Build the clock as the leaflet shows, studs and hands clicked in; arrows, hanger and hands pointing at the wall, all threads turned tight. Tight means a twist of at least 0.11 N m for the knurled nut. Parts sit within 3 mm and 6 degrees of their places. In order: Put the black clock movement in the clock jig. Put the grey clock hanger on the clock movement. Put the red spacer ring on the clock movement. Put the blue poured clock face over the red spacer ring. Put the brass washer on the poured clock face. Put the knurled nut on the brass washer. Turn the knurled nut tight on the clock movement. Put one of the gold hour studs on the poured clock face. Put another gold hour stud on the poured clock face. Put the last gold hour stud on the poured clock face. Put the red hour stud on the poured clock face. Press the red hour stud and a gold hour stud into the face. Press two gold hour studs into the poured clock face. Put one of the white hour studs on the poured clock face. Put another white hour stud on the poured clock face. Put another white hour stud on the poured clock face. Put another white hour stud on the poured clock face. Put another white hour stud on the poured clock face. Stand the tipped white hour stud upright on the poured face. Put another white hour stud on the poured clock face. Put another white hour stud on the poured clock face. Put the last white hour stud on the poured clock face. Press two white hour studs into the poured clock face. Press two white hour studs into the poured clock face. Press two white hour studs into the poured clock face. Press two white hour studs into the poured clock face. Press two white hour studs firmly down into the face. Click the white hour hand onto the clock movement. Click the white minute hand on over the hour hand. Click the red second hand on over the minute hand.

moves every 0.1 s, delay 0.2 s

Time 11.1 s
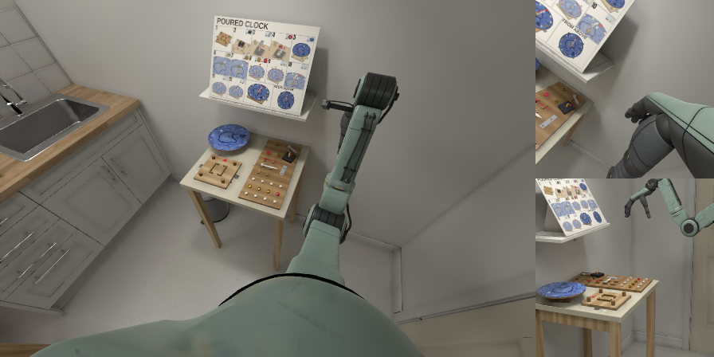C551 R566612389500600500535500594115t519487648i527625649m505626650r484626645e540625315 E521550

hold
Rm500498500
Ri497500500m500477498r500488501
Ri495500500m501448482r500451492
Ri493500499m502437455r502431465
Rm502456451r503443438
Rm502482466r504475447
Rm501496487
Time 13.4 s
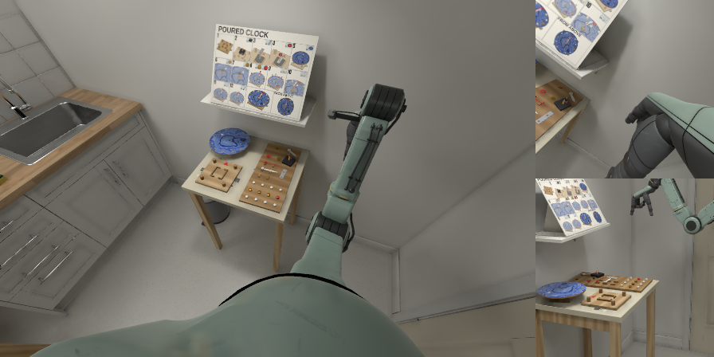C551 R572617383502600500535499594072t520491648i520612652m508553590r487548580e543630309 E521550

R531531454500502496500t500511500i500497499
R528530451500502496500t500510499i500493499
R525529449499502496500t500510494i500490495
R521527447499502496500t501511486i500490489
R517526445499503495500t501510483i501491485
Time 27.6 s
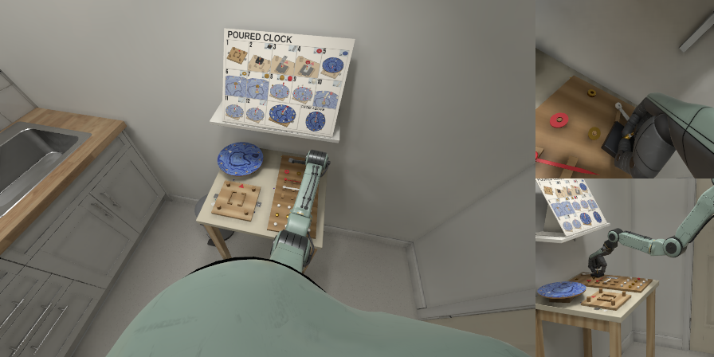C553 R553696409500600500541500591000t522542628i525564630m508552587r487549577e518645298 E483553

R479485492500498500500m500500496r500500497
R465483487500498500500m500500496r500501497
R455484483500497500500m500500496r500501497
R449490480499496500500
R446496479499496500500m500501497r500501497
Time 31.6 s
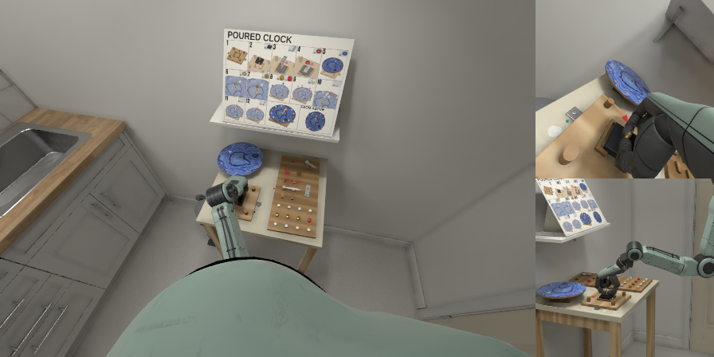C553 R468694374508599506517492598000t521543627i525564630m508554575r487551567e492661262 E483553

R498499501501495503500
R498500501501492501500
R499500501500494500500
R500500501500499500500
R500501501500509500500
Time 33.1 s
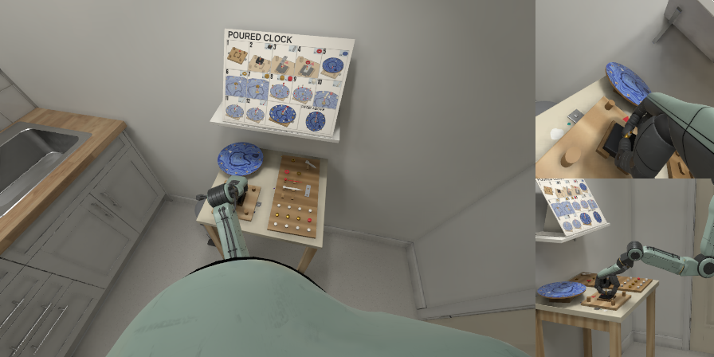C553 R467695374505600507517492598000t522543627i525564630m508554575r487551567e492661262 E483553

Rt501505499
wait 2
R502501499
R502495499
R501492500
R500491500t501507498i502493496
R500494500
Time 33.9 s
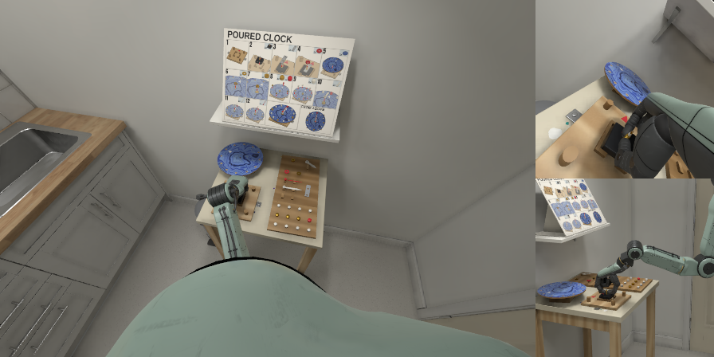C553 R467693374505600507517492598000t522542628i525564630m508554575r487551567e492661261 E483553

hold
hold
R500500500498500499500
R500501500496501498500
R499501501495501498500
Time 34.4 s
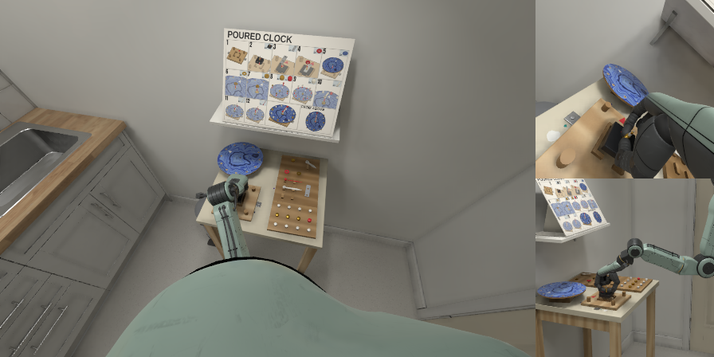C553 R467691374505600507517493598000t522543628i527564630m508554575r487551567e492661262 E483553

R499502501495500498500
R500503500
R500504500
R499503500
R498500500
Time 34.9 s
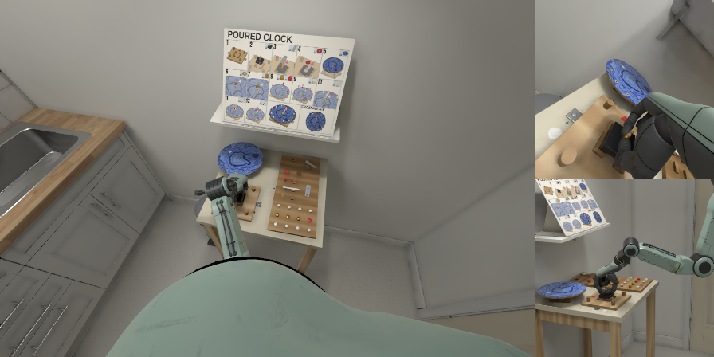C553 R467693374508600500517499599000t522543628i527564630m508554575r487551567e491660266 E483553

R499500502500501502500
R500501503501501504500
R501503502503500506500
R501504500504500506500
R501505500504500504500
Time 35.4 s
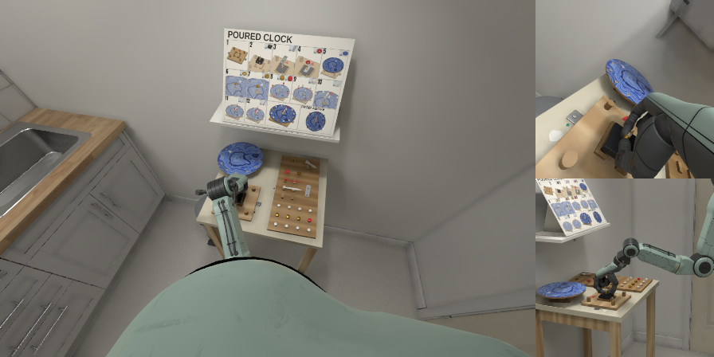C553 R467693375504600501518498598000t522542629i527563630m508554575r487551567e491660266 E483553

R501505499505500502500
R501504499505500501500
R501503499503500500500
R500503500502500499500
R500503500
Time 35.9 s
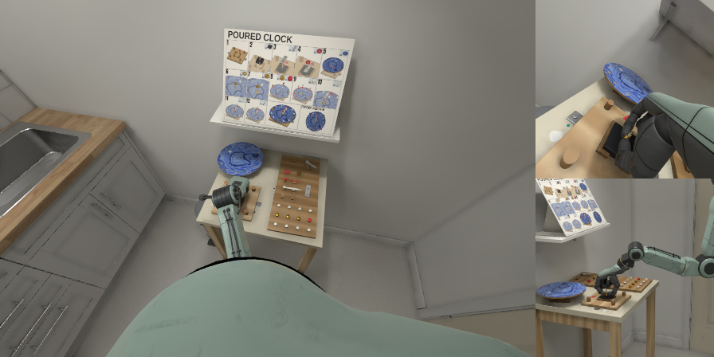C553 R467695374499600509518492598000t522542629i527563630m508554575r487551567e494662260 E483553

R500502500500500500500
hold
Rt502505498i500495497
Rt501502499i500498499
Rt500499500i500501500
hold
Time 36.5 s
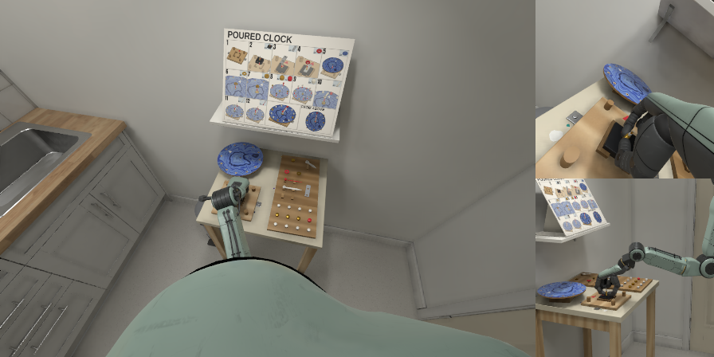C553 R467695374499600510518490598000t522543628i526564630m508554575r487551567e494662259 E483553

Ri500501500
Rt500498501i500501500
Rt500496501i500503500
Rt500493501i499507500m500499504r500499503
Rt500493501i498507500m500498508r500498507
Rt500493501m500498509r500497508
Rt501495502m500500507r500499507
R501497499m500500506r500500505
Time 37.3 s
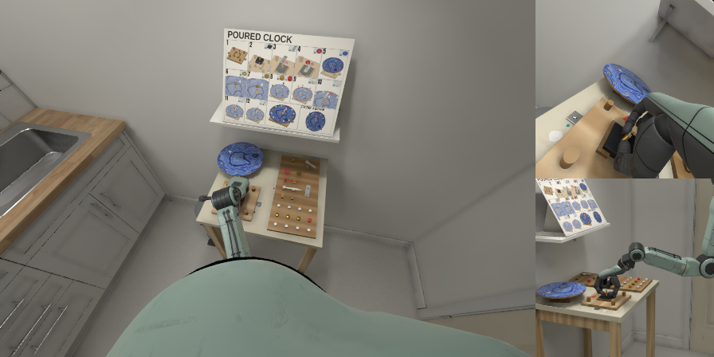C553 R467695374499599510518490598005t522538627i525572630m508553580r487550571e494662259 E483553

R502491500500501500500
R511485502500507500500t500500501r500500502
R523481503499514501500t499503500
R534483504499520502500t499505499
R542487505500524502500t500505499
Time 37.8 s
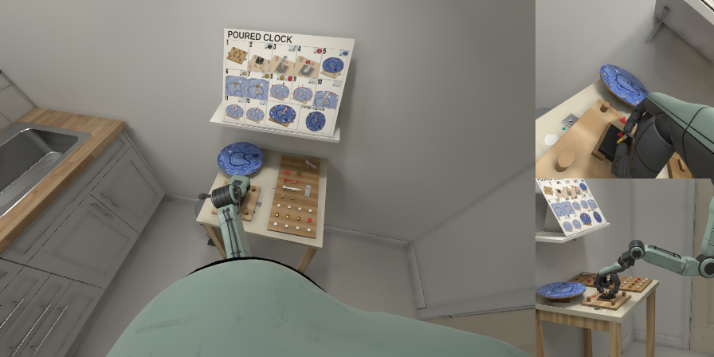C553 R469692374499599510522490597010t523533629i524573630m508552589r487549579e494662260 E483553

R546493505500528502500
R546497505499530502500
R547499506499531502500
R549499506500531501500
R550500506500531501500
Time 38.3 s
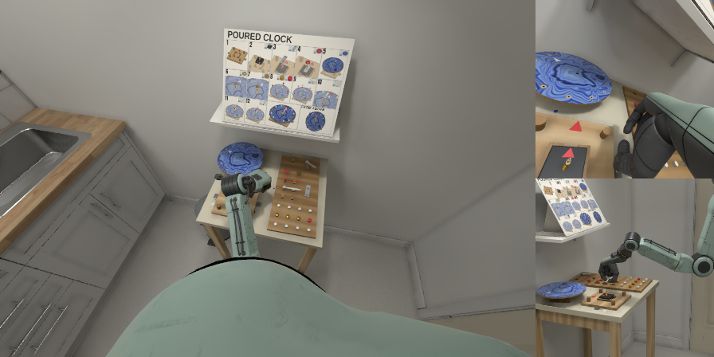C553 R491686377499600509564494576005t522539629i524573630m508552589r487549580e494660267 E483553

R550501506501531502500
R550500506501531502500
R549500505501531501500
R545501505501531501500
R542504505501530501500
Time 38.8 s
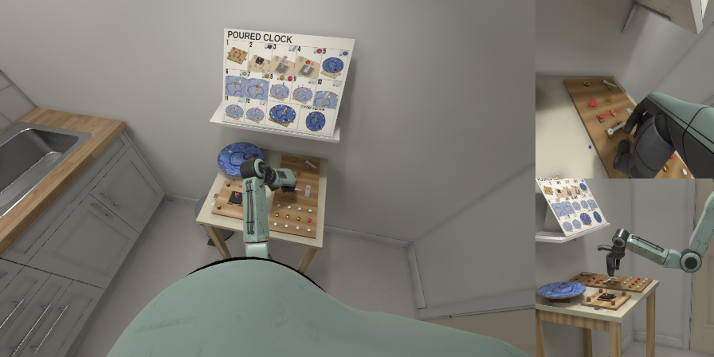C553 R518686381500599511596497528004t522539629i524573630m508552589r487549580e497656280 E483553

R542510505501527500500
R541515504501523500500
R531514503501516500500
R518510502501510500500
R507505500501505500500
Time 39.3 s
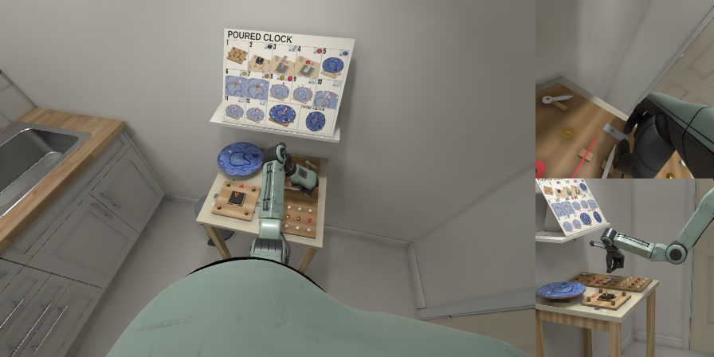C553 R542690384503599512597500475004t522539629i524573630m508552589r487549580e503648296 E483553

hold
hold
R502508504500499499500t500495500i499505500
R503517507500498500500t500494500i499506500
R502518505500498500500i499505500
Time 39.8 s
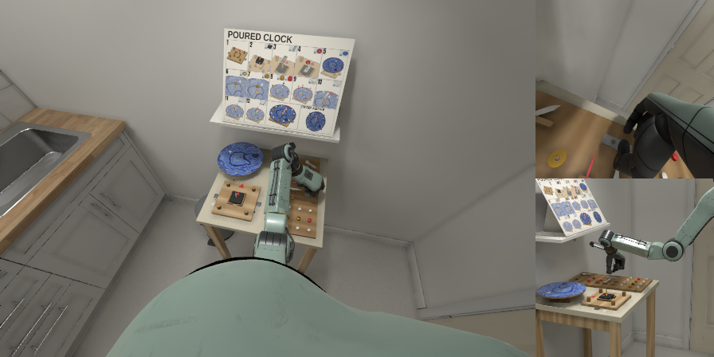C553 R547693385504599513594500466004t522539629i524573630m508552589r487549580e505646298 E483553

R501514502
R500507500
hold
hold
hold
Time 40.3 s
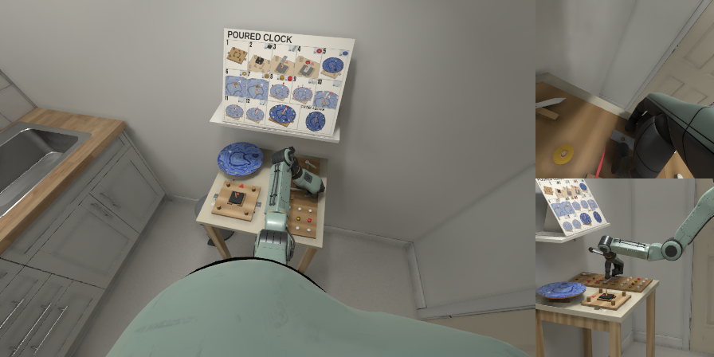C553 R548700387505599513595500468013t522533628i523579630m508552589r487549580e506646299 E483553

Rt500503500i500497500
Rt500505500i501495500
hold
Ri501495500
Ri500495500
Rt500501500i500495500
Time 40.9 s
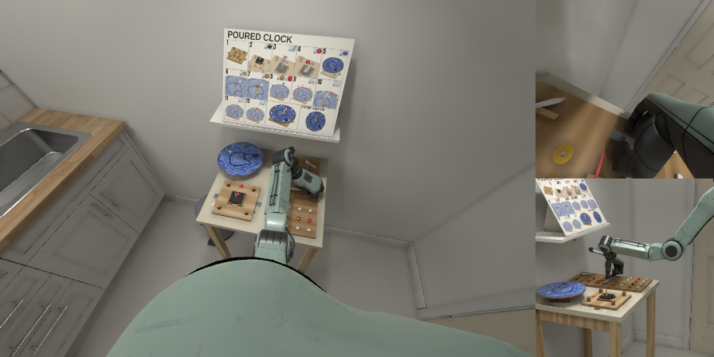C553 R548700387504599513595500468007t522537628i524575630m508552589r487549580e506646299 E483553

Rt500498500i499500500
R500501500t500501499i500498499m500500499r500500499
Rt501503498i501497498m500500496r500500496
Rt500506498i501494497
R500498500m500500496r500500496
R500494500i501494498m500500496r500500497
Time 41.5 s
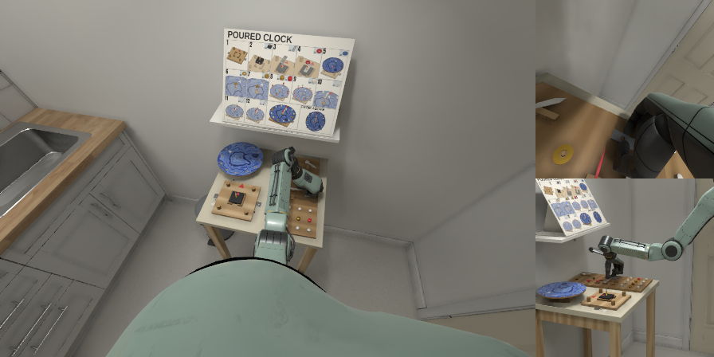C553 R548700387504599513595500468005t522537628i524572630m508552587r487549578e506646299 E483553

R497492500500496500500t501506498m500500496r500500497
R491491499500489500500m500500496r500501497
R484490497500482500500
R478487497500475500500m500500496r500501497
R475485496500471500500
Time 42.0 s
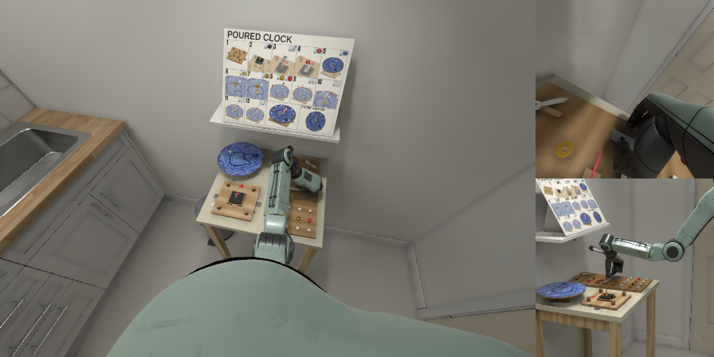C553 R546697386503599513597500476005t522538629i524571631m508552581r487549572e505647296 E483553

R474484496500469500500m500501498r500501497
R474485497500469500500
R473485497500469500500m500502499r500501498
R473487497500469501500
R473490496500469501500
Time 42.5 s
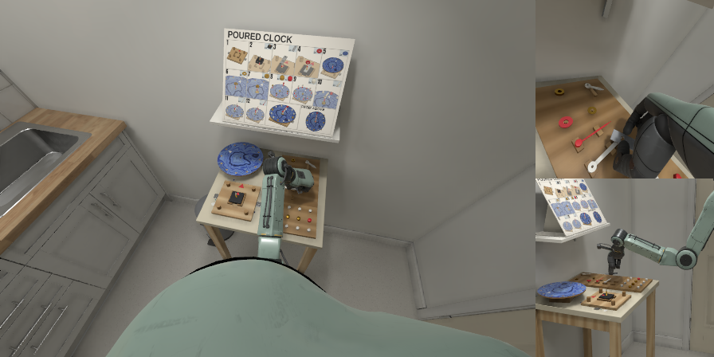C553 R533689384497599513596500529005t522538629i524571631m508553577r487551568e502656281 E483553

R473493496500469501500
R474496497501469501500
R474498498500469501500
R474500498500469501500
R473501497500469501500
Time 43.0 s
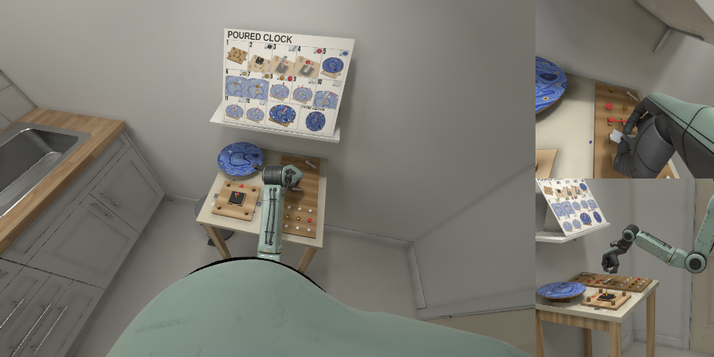C553 R518684382490599509563500578006t522537629i524571631m508554576r487551567e502659271 E483553

R473500497500469501500
R473500497500469501500
R473501498500469501500
R473501498499469501500
R474500498499469501500
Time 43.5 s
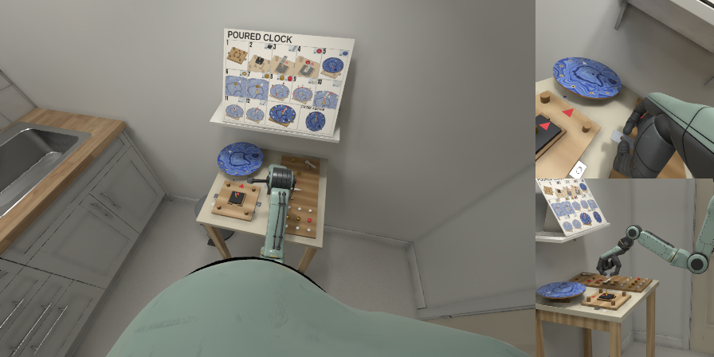C553 R503684380487599501508500600006t522537629i524571631m508554576r487551567e503660269 E483553

R473500497499469501500
R472500497499469501500
R471501497499469501500
R471501497499469501500
R472500498499469501500
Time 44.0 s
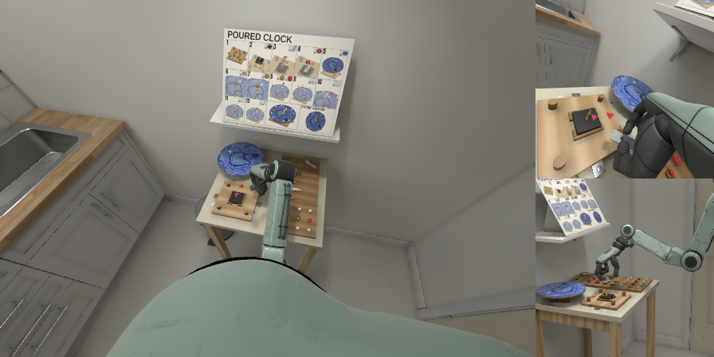C553 R488684378489599494451500587006t522537629i524571631m508554576r487551567e503657277 E483553

R472500497499469501500
R473500497499471501500
R474500497499473501500
R479500498499478500500
R486500498499485500500
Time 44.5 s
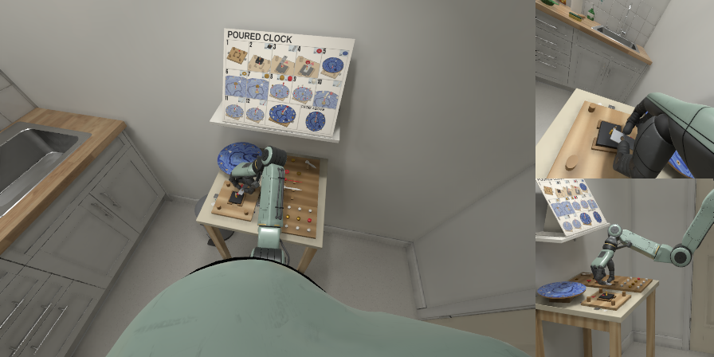C553 R472684375494599488411500546006t522537629i524571631m508554576r487551567e501651290 E483553

R493500499500492501500
R498499500500497501500
hold
hold
hold
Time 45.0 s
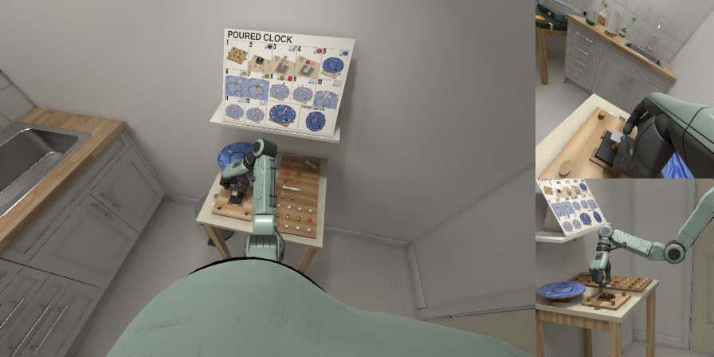C553 R466684375497599487402500522006t522537629i524571631m508554576r487551567e499647297 E483553

R500504500499500501500
R500508499498501503500
R500512499
R501515500
R500516500
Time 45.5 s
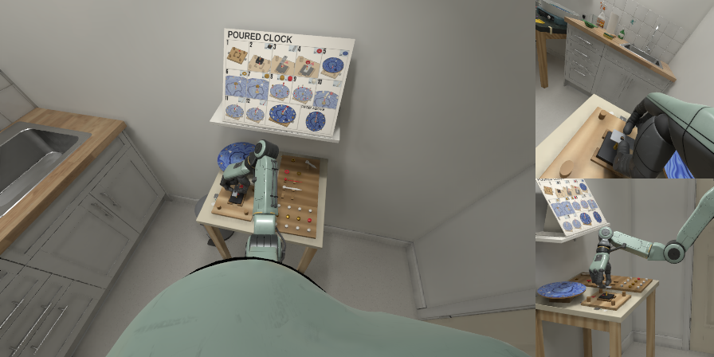C553 R466686374494599485403498523006t522537629i524571631m508554576r487551567e499647297 E483553

R500516500
R500514500
R500511500
R500506500
R500502500
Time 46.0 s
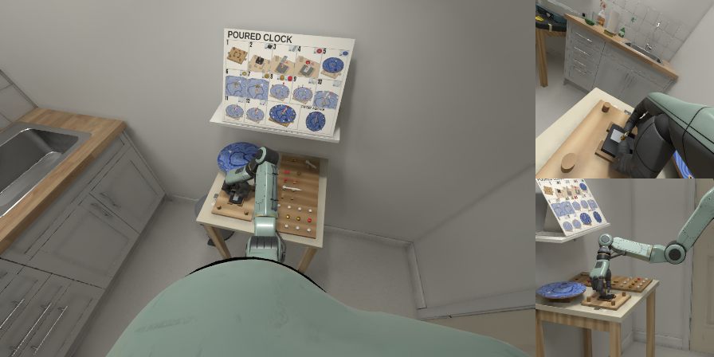C553 R466694374494599484403498523006t522537629i524571631m508554576r487551567e500648296 E483553

hold
hold
Rt500503499i500497499
Rt501500500i500499500
Rt500499500i500501500
hold
